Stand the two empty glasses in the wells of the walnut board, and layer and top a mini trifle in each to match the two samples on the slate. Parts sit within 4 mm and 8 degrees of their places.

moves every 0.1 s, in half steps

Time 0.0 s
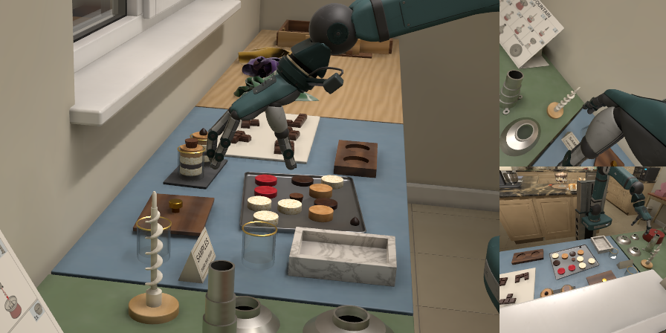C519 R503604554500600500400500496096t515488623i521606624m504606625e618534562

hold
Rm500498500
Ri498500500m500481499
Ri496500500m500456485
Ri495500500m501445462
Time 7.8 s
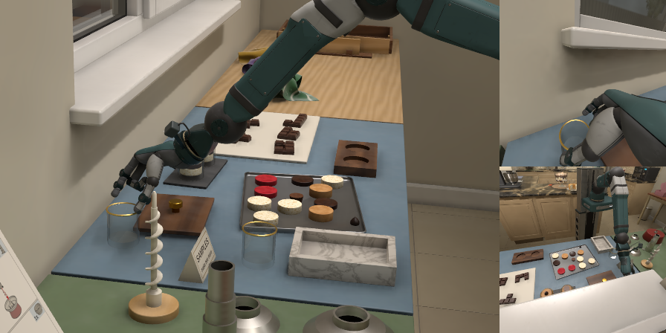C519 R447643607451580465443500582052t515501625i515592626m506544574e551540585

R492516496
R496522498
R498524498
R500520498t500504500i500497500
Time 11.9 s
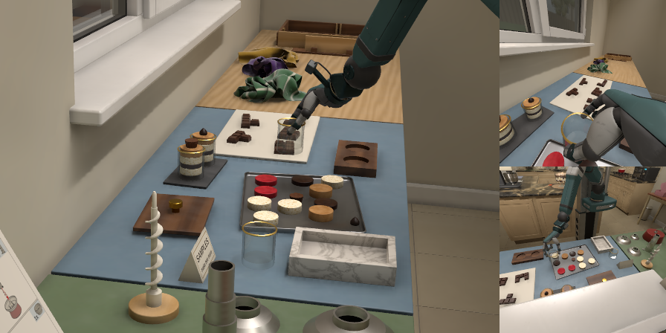C519 R529630700440580506510500599038t515510625i515582626m506545563e590521622

R594500599500522500500
R592498599502520500500
R594498599502520498500
R596498599500520500500
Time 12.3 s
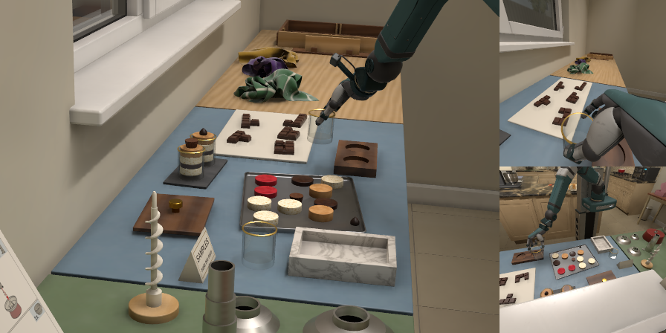C519 R549630721442580515525500597038t515510625i515582626m506545563e599525630

R594500599500520500500
R592504597502518500500
R585520589502516500500
R575538577500514500500
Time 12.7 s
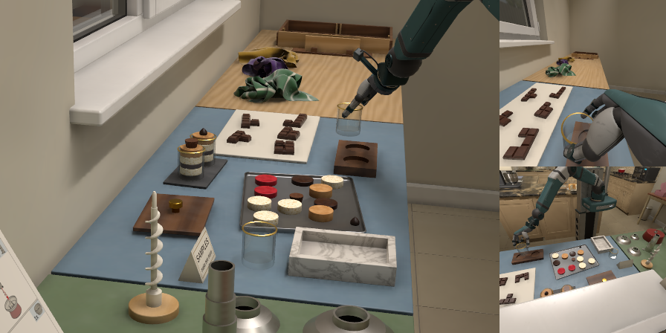C519 R567632742444580523538500592038t515510625i515582626m506545563e607535638

R550550550500508500500
R525548523502504500500
R508528506
R504510500
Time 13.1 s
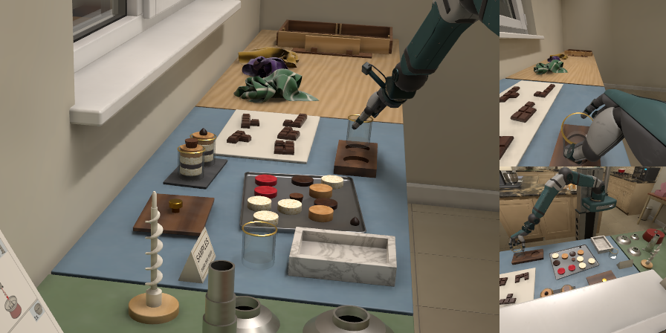C519 R574641749446580525542500591038t515510625i515582626m506545563e609545642

hold
hold
R500502500
R500508502
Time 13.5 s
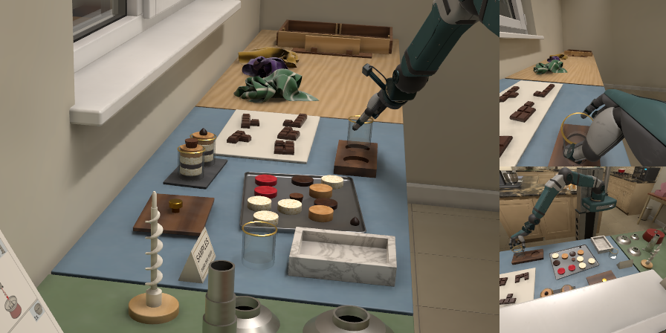C519 R574642749446580525542500591038t515510625i515582626m506545563e609545642

R500516502
R500518502
R500514500
R500510498t501511499i500490499
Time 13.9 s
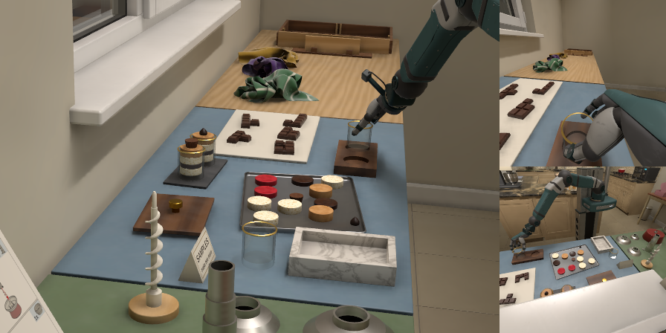C519 R574645749446580525542500591038t515510625i515582626m506545563e609549643

Rt500504500i500497500
Rt500499500i500501500
Rt500496500i501503500
Rt500495500i501504500
Rt500491500i500509500m500499505
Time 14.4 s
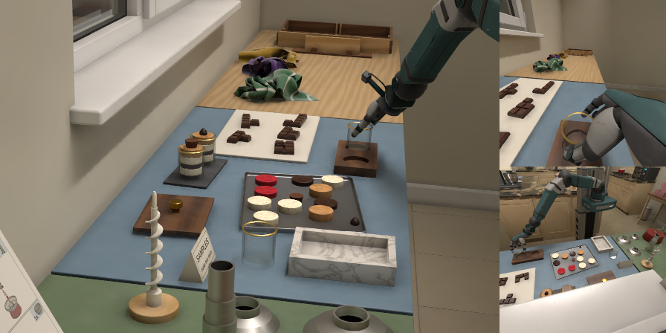C519 R574646749446580525542500591043t515507625i516586625m506545563e609549643

Rt500494500i500507500m500498507
Rm500498508
R500496500i499500500m500500506
R500478500m500501504
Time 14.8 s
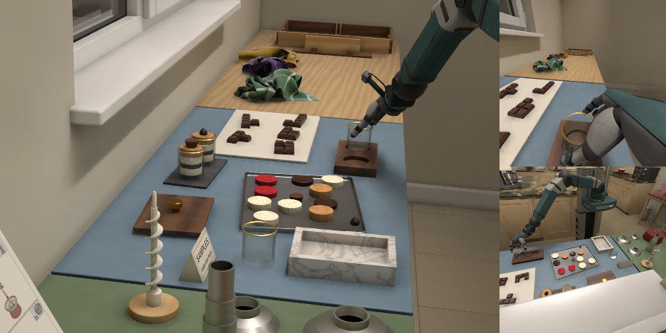C519 R574646749446580525542500591051t515502625i515593626m506543572e609549643

R500460498
R498456492
R491462480500498500500m500500501
R478476449498494498500i501500500
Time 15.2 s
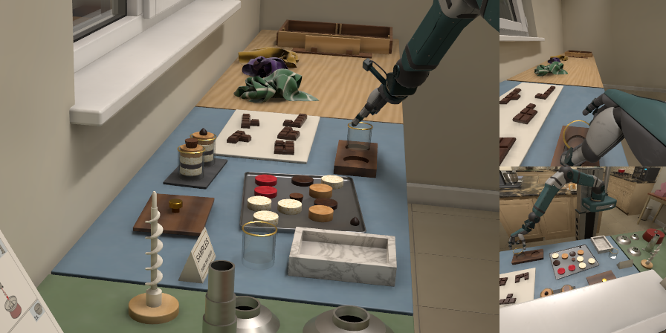C519 R573637747445580525542500591051t515502625i514592626m506544574e609541641

R465490415498490498500
R456496393500488498500
R452498384500486498500
R448500378498484498500
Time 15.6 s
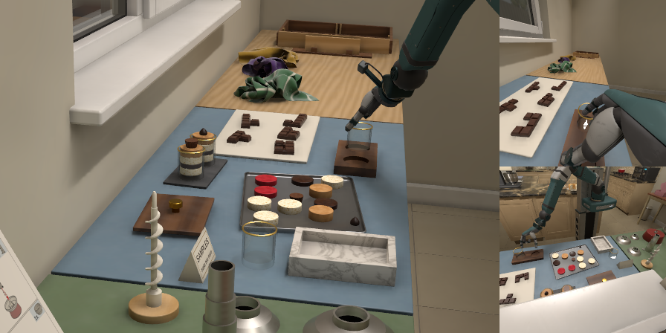C519 R565636726444581521534499594051t515502625i515592626m506544574e605528634

R448502380498484498500
R446502380498482498500
R446502378498482498500
R446500376498480498500
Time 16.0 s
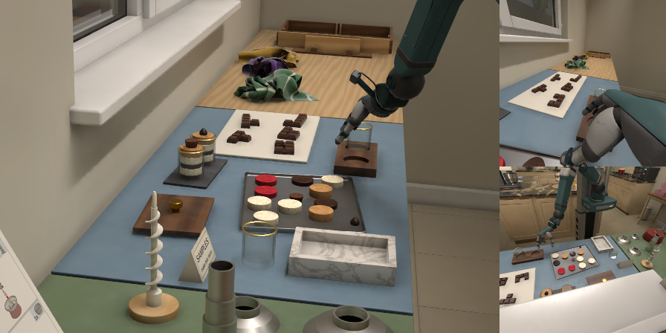C519 R555636700444582513522499598051t515502625i515592626m506544574e600518625

R446500378498480498500
R446500378498478498500
R444500378498476498500
R444502378500476498500
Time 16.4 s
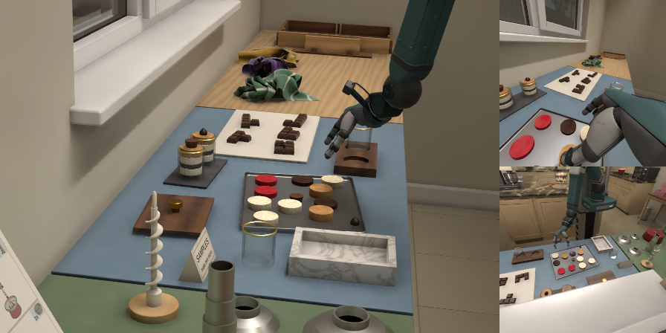C519 R547636678444582505509500600051t515502625i515592626m506544574e593512616

R446502376500474498500
R446500376498474498500
R444500376498472498500
R444500376500470498500
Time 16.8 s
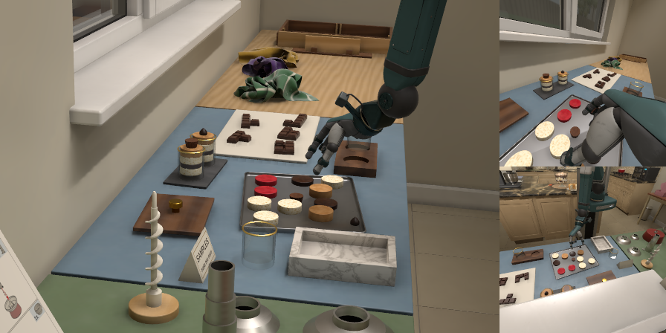C519 R535636648445583493487500599051t515502625i515592626m506544574e586509607

R444500376500470500500
R444502376500470500500
R445502374500468498500
R445500374500466498500
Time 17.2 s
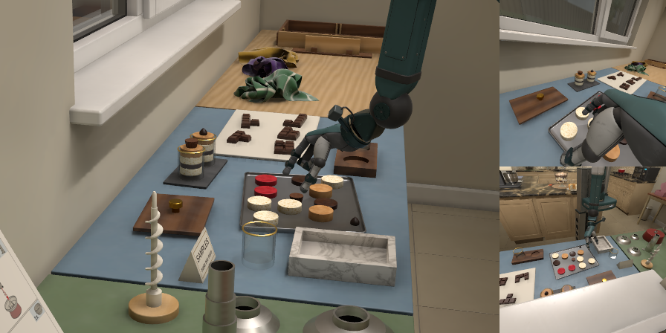C519 R524636623449584482465499594051t515502625i515592626m506544574e579507596

R445500374500468498500
R446504380498468498500
R450510390500470500500
R465520421500480500500
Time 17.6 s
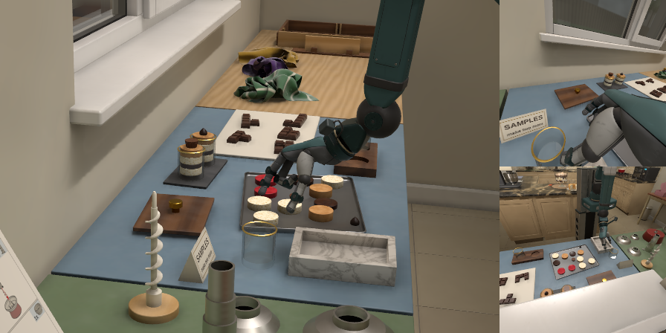C519 R515637598456585471445499583051t515502625i515592626m506544574e573508585

R480528457498490500500
R491522480498496500500
hold
hold
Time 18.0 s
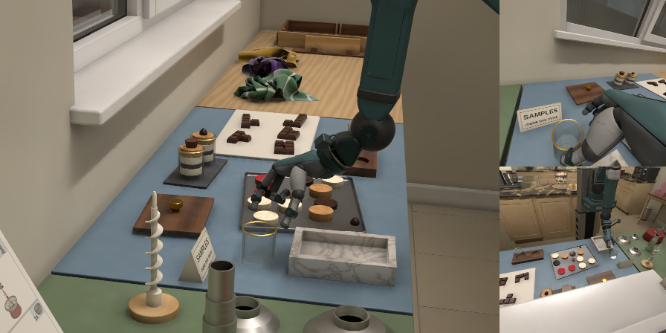C519 R512641593457585469441500581051t515502625i515592626m506544574e569511583

hold
R486510491500496500500
R473520481500494500500
R479524485
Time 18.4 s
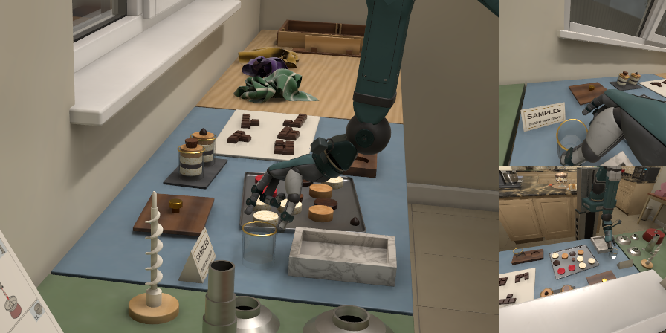C519 R510643591458585468439500579051t515502625i515592626m506544574e566513582

R492524492500498500500
R498522498
R498518500t500505500i500495500
R500514500t500511500i500489500
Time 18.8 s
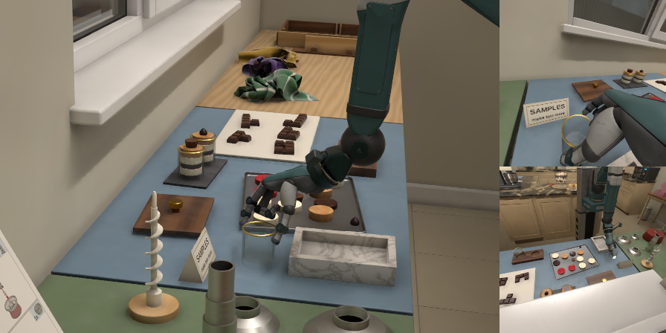C519 R508648590458585467438500579050t515502625i515591626m506544574e563518582

R502510500t500511500i500489500
Rt500510500i500490500
R500502500t500501500i500498500
R500502500t500505500i500494500m500500497
Rt500510499i500489499
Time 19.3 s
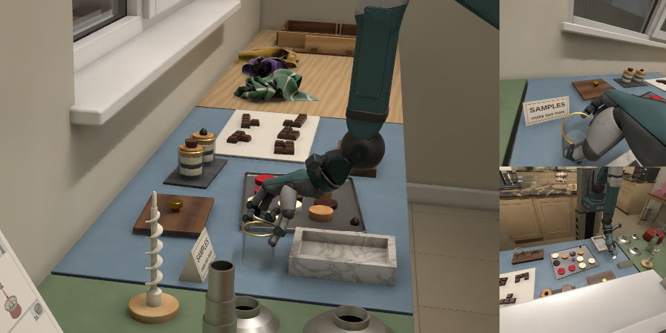C519 R508649590458585467438500579038t515510625i515583626m506544573e562519582

Ri501488499m500500497
Rt500513499i501486499m500500497
Rm500500497
R500498500m500500497
R500478500m500500497
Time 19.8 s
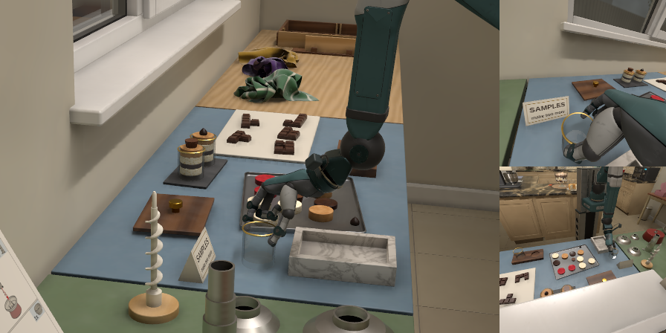C519 R508649590459585467438500579037t515511625i515582626m506544568e562519582

R502454504
R513428524500506502500t501514499m500500497
R524418549500514500500
R537434581500522500500m500500497
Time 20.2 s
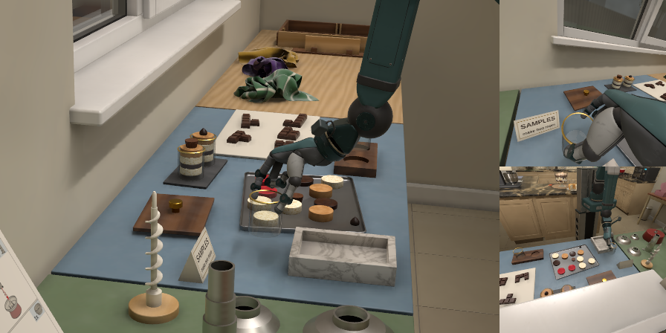C519 R512634597456585470444500583037t515511625i515582626m506544565e573507582

R550462604500528500500
R556482616500530500500
R556494620500530500500m500501499
R558500622502532500500
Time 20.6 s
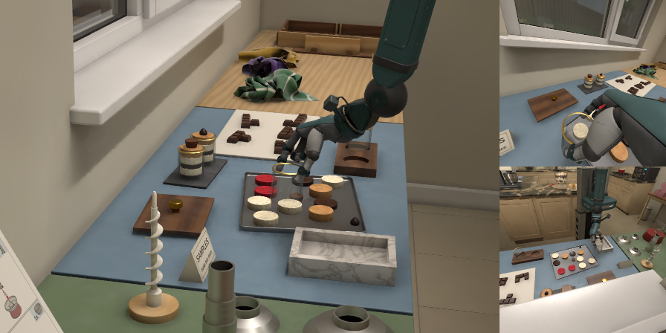C519 R523630621450584480464500593038t514511625i515582626m506544563e582503591

R558500624502532500500
R559500626500530498500
R561500626500530498500
R561500626502528500500
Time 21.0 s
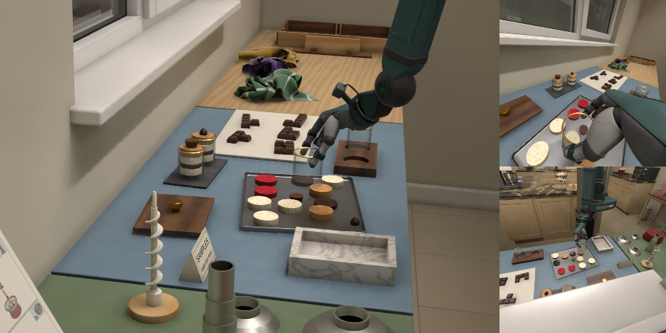C519 R534630647447585491485501599038t514511625i515582626m506545563e589504601

R563500626502528500500
R563500626502526500500
R562500624502526500500
R560500624500524500500
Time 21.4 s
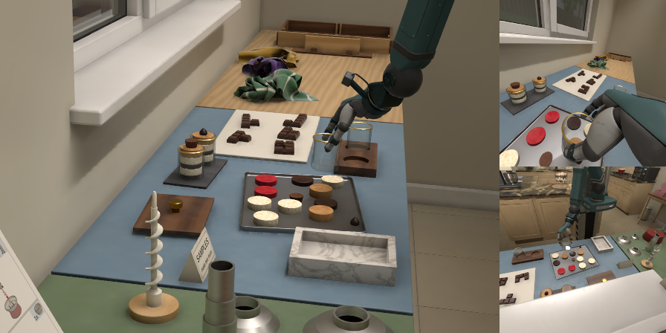C519 R546630674447584502505500600038t514511625i515582626m506545563e595507611

R561500626500524500500
R562500624502522500500
R562500624502520498500
R562502624502518498500
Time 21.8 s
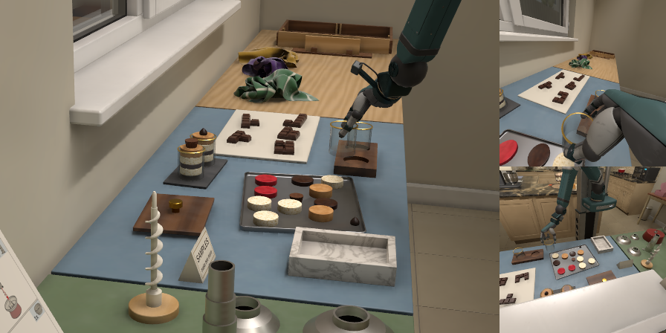C519 R558630700448585510520501598038t514511625i515582626m506545563e601512621

R560506622502518500500
R556522614502516500500
R550538598500514500500
R534550563t503514499
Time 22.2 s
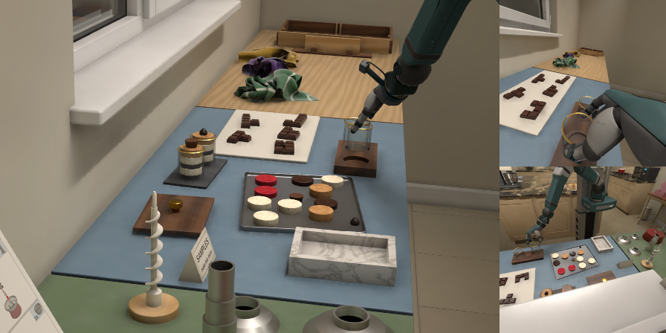C519 R568636722449585515530501595038t514511625i515582626m506545563e606523631

R519550529502504500500
R508530510
R504510502
Rt500514499
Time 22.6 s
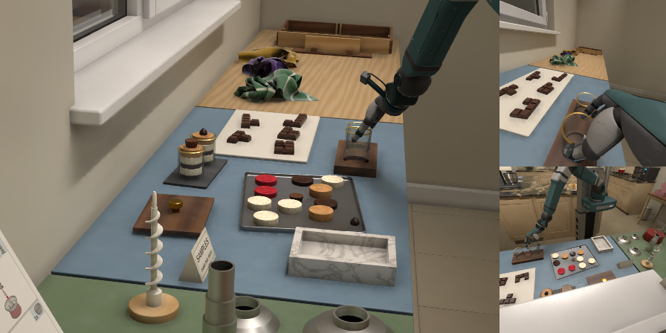C519 R569642724449585516531500595038t516511625i515582626m506545563e606530635

hold
hold
R500504500
R500508502
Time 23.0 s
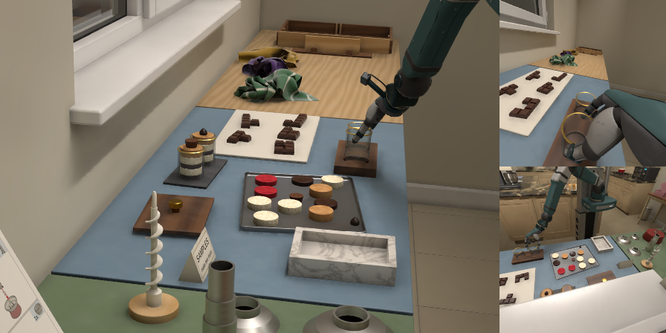C519 R570642724450585516531500595038t515511625i515582626m506545563e606530635

R500514502
R500518500
R500514500
R500508500t501510499i501490499
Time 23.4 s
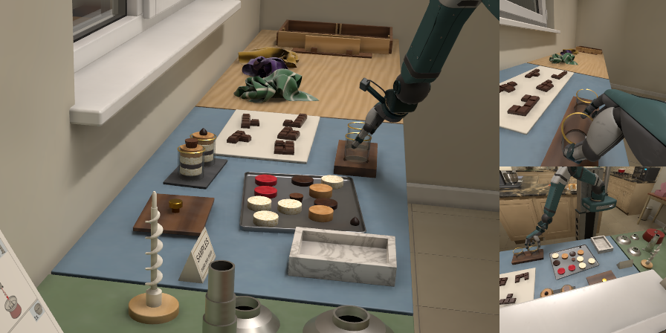C519 R570645725449585516531500595038t515511625i515582626m506545563e606533636

Rt500503500i500497500
Rt500499500i500501500
Rt500497500i500503500
Rt500495500i500505500
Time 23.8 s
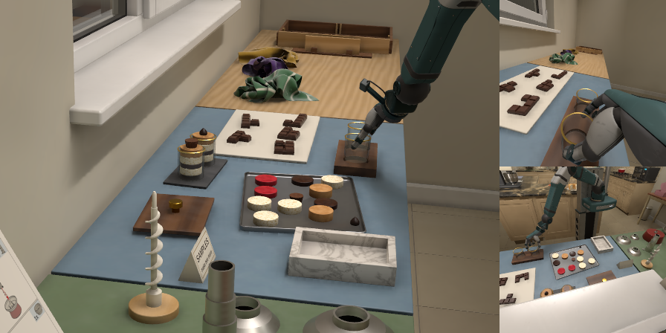C519 R570646725449585516531500595042t515508625i515585626m506545563e606533637

Rt500491500i500509500m500499505
Rt500493500i500507500m500498507
Rt500496500m500498508
R500498500m500500506
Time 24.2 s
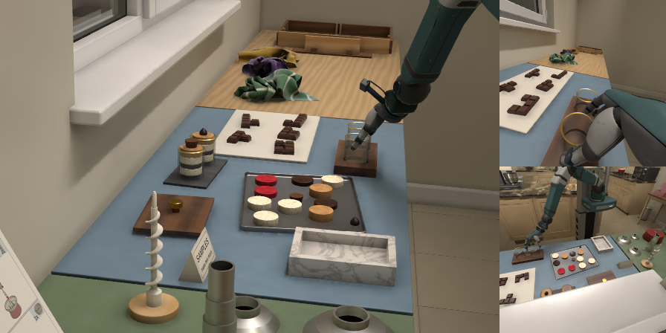C519 R570646725449585516531500595052t515501625i515592626m506542570e606533637

R500480500m500501504
R500460498t500504500i500496500m500501503
R494444490500498500500
R483438479500496500500i500496500
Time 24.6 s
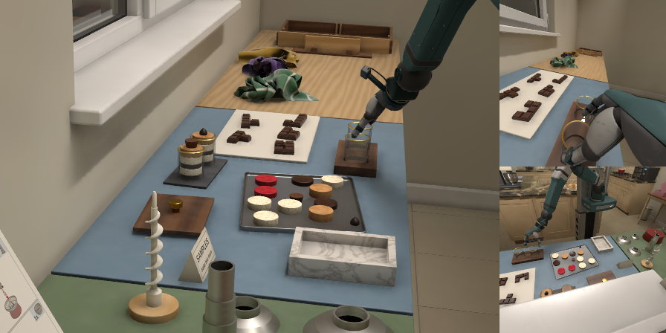C519 R569636723449585516530500595047t515504625i515589626m506543574e606527634

R460454451500492500500t500504500i500496500
R437476424500486502500i500496500
R425492409500484502500t500504500
R421498405500482502500t500499500i499500500
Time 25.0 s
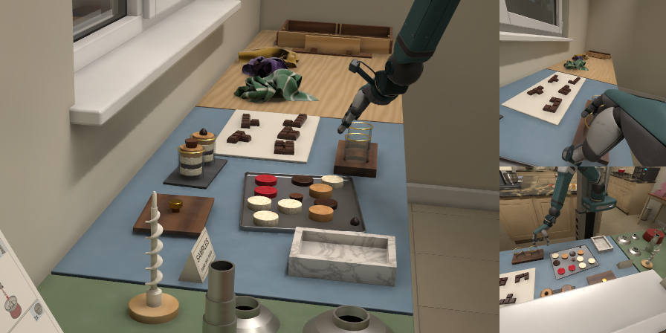C519 R556632707447584512521500598042t515507625i515585626m506544574e602518626

R418500403500480502500t500504500i500496500m500500499
R418500403500480502500t500502500i500499500m500500501
R418502401498480502500t500504500i500496500m500500499
R416502401498478502500t500498500i500501500m500500501
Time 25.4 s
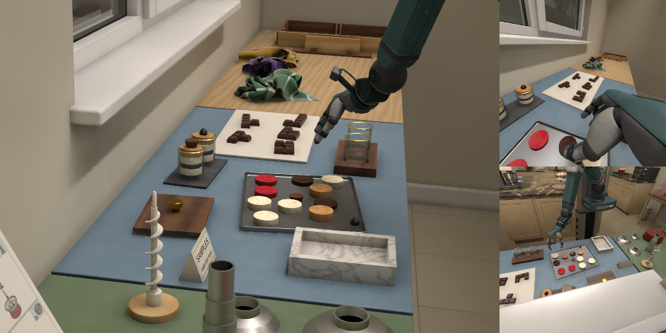C519 R539632686445583504506500600038t515510625i515582626m506544574e594514619

R416504401500478502500t499500500
R416510403500478502500
R421524405498478500500
R423540411498478500500
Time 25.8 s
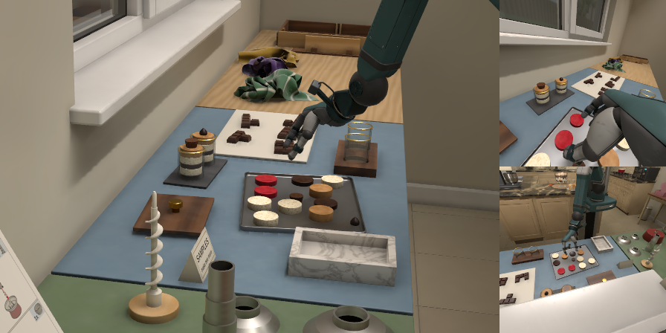C519 R523635665445583494490500599039t515509625i515584626m506544575e585514612

R437564424500482502500t501500500
R452582442500488502500
R473574467500494502500
R490556486
